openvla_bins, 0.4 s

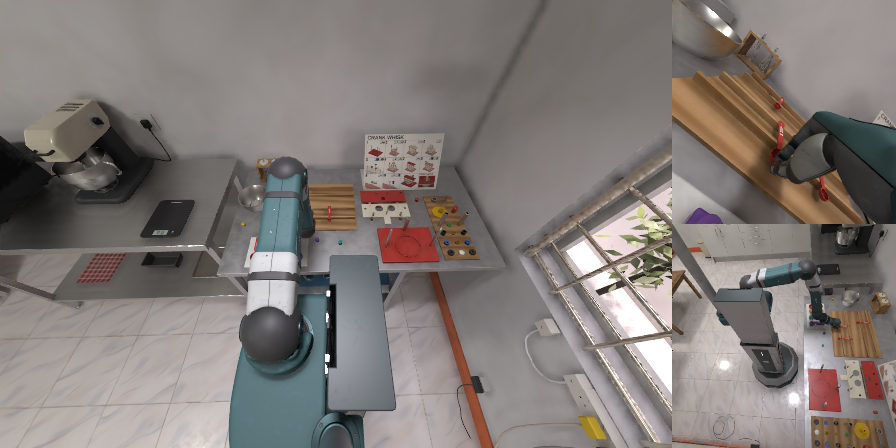R -135 -7 1121, 0 38 93, -1 -93 38, 0, tips 15 39 125, 17 49 125, 6 44 66. Base. Head -90 53. Camera 922, 0 -60 -80

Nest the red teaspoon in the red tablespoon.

128 126 126 128 128 128 1 128 128 128 128 128 128 128 128 128 128 128 128 128 128
